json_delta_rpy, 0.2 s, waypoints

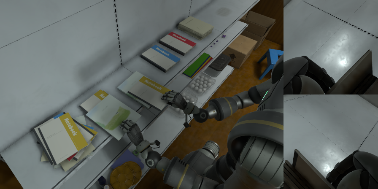R 480 3 29, 93 19 -30, 27 20 94, 7, tips 13 28 104, 17 48 105, 3 48 105, -10 48 103, -24 52 92. L 524 236 26, 95 -4 -31, -30 15 -94, 10, tips 12 -27 104, 17 -49 106, 3 -50 105, -10 -50 102, -24 -51 92. Camera 169 521 807, 42 -47 -78, -75 -67 0

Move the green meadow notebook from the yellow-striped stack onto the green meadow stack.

{"right": {"position": {"x": 0.3, "y": -0.1, "z": -1.3}, "grip": 0.00, "thumb": {"thumb_x": 0.0, "thumb_y": 4.0, "thumb_z": 0.0}, "index": {"index_x": 0.0, "index_y": -1.9, "index_z": 0.1}, "middle": {"middle_x": 0.0, "middle_y": -4.9, "middle_z": 0.1}, "ring": {"ring_x": 0.0, "ring_y": -5.4, "ring_z": -0.5}, "little": {"little_x": 0.0, "little_y": -5.0, "little_z": 0.0}}, "left": {"position": {"x": -0.2, "y": 0.5, "z": -0.8}, "grip": 0.04, "thumb": {"thumb_x": 0.0, "thumb_y": -3.0, "thumb_z": 0.0}, "index": {"index_x": 0.0, "index_y": 5.9, "index_z": 0.0}, "middle": {"middle_x": 0.0, "middle_y": 5.0, "middle_z": 0.0}, "ring": {"ring_x": 0.0, "ring_y": 5.0, "ring_z": 0.0}, "little": {"little_x": 0.5, "little_y": 5.0, "little_z": 0.0}}}
